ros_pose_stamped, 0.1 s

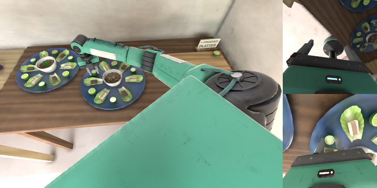R 720 -165 29, 0 0 -100, -34 -94 0, 34. L 609 203 350, 0 0 -100, 0 -100 0, 110. Head -40 58. Camera 110 -44 641, 40 -34 -85, -64 -77 0
right_pose: {position: {x: 0.7197, y: -0.1646, z: 0.0286}, orientation: {x: -0.985, y: 0.171, z: 0.000, w: 0.001}}
right_gripper: {position: 0.0345}
left_pose: {position: {x: 0.6090, y: 0.2033, z: 0.3503}, orientation: {x: -1.000, y: 0.000, z: 0.001, w: 0.000}}
left_gripper: {position: 0.1100}
head: {pan: -0.700, tilt: 1.011}

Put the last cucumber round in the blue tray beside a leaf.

right_pose: {position: {x: 0.7195, y: -0.1659, z: 0.0206}, orientation: {x: -0.985, y: 0.171, z: -0.002, w: 0.003}}
right_gripper: {position: 0.0329}
left_pose: {position: {x: 0.6091, y: 0.2033, z: 0.3503}, orientation: {x: -1.000, y: 0.000, z: 0.001, w: 0.000}}
